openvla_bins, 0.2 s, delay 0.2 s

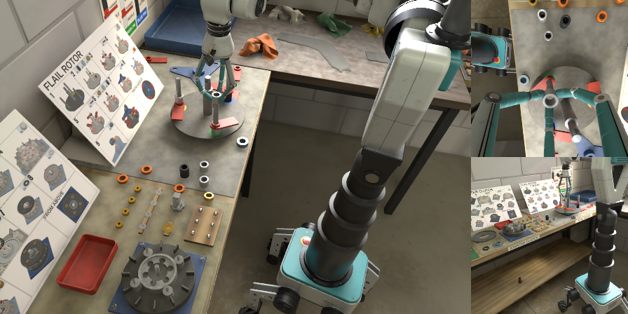R -54 -176 1039, -6 67 74, -71 -55 44, 21, tips 0 -16 198, 15 9 199, -15 8 200. Base. Camera 1624, 5 -68 -73

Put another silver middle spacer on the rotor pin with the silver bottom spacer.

127 143 144 128 128 128 9 128 128 128 128 128 128 128 128 128 128 128 128
